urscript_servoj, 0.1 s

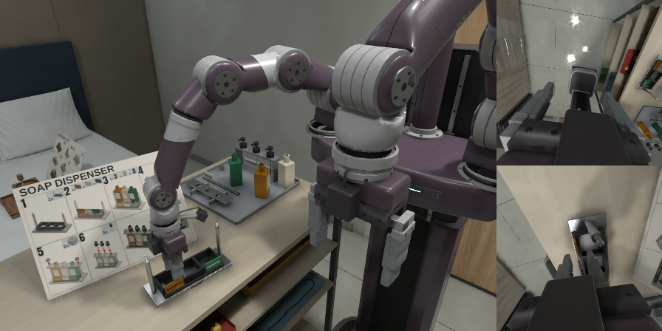R joints 17 64 14 74 0 28 -11, 507 -321 83, 0 0 -100, -9 -100 0, 30. L joints -9 24 4 97 0 55 9, 468 123 383, 0 0 -100, 0 -100 0, 94. Torso joints 840. Base. Camera 795 290 692, -60 -66 -45, -73 69 -4
servoj([0.2881, 1.1186, 0.2485, 1.2870, -0.0003, 0.4832, -0.1933]) # right
rq_move(174) # right
servoj([-0.1608, 0.4125, 0.0691, 1.6949, -0.0003, 0.9653, 0.1609]) # left
rq_move(0) # left
set_torso([0.840])
set_base([0.000, 0.000, 0.0000])

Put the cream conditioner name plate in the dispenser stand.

servoj([0.3485, 1.0067, 0.2751, 1.3896, 0.0010, 0.4674, -0.1850]) # right
servoj([-0.1618, 0.4119, 0.0691, 1.6954, -0.0007, 0.9650, 0.1621]) # left
set_base([0.000, 0.000, 0.0002])
